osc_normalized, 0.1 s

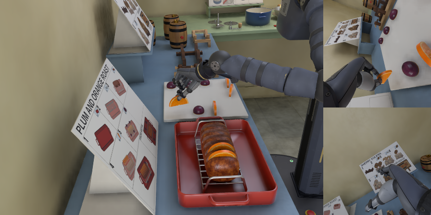R 480 -179 429, 42 84 -35, 90 -43 5, 96, tips 15 -12 123, 21 106 124, 4 106 125, -13 107 122, -28 104 102. L 516 295 87, 57 17 -80, -39 92 -8, 0, tips 15 -38 124, 16 -56 126, 7 -44 69, -10 -40 61, -21 -40 56. Base. Camera 412 1250 591, 15 -85 -50, -99 -14 -6

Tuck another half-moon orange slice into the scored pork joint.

[0.000, 0.000, 0.000, 0.000, 0.000, 0.000, -1.00, 0.000, 0.000, 0.000, 0.000, 0.000, 0.000, 0.000, 0.000, 0.000, 0.000, 0.000, 0.000, 0.000, 0.000, 0.000, -0.051, 0.099, 0.073, -0.006, 0.006, -0.020, 1.00, 0.000, 0.000, 0.000, 0.000, 0.000, 0.000, 0.000, 0.000, -0.006, 0.000, -0.003, -0.009, -0.001, -0.003, -0.006, 0.000, 0.000, 0.000]
